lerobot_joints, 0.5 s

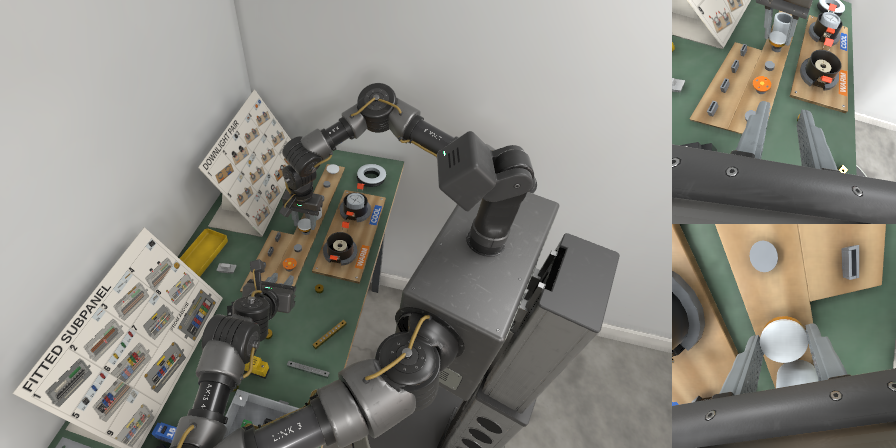R joints 103 10 -119 81 -65 17 56, 583 -121 36, 0 0 -100, 96 28 0, 45. L joints 83 63 -84 136 -35 -5 -90, 449 145 160, 30 -78 -54, -93 -36 0, 30. Torso joints 707. Base. Camera 5 557 1024, 37 -55 -75, -84 -54 -2
{"right_j1.pos": 103.3, "right_j2.pos": 9.7, "right_j3.pos": -119.1, "right_j4.pos": 81.4, "right_j5.pos": -65.1, "right_j6.pos": 16.8, "right_j7.pos": 56.0, "right_grip.pos": 41, "left_j1.pos": 82.6, "left_j2.pos": 62.8, "left_j3.pos": -83.6, "left_j4.pos": 135.6, "left_j5.pos": -35.2, "left_j6.pos": -4.6, "left_j7.pos": -90.0, "left_grip.pos": 27, "t1.pos": 706.9, "forward.pos": 0.0, "left.pos": 0.0, "turn_left.pos": 0.0}

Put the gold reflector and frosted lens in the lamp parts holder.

{"right_j1.pos": 102.6, "right_j2.pos": 9.6, "right_j3.pos": -119.3, "right_j4.pos": 81.1, "right_j5.pos": -64.7, "right_j6.pos": 16.2, "right_j7.pos": 55.9, "right_grip.pos": 50, "left_j1.pos": 82.6, "left_j2.pos": 62.8, "left_j3.pos": -83.6, "left_j4.pos": 135.6, "left_j5.pos": -35.2, "left_j6.pos": -4.6, "left_j7.pos": -90.0, "left_grip.pos": 27, "t1.pos": 706.9, "forward.pos": 0.0, "left.pos": 0.0, "turn_left.pos": 0.0}
